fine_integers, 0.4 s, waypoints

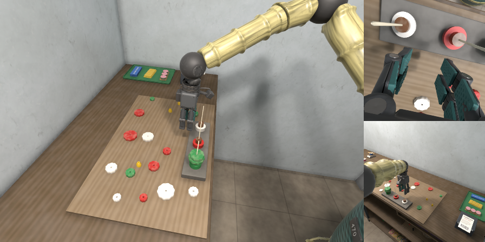R 734 -198 105, 0 1 -100, -22 97 1, 51. Camera 519 374 607, 30 -71 -64, -90 -42 5
73447,-19790,10515,-3543,31183,184,5098

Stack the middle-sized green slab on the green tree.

76263,-35161,6528,-2670,31258,39,5097
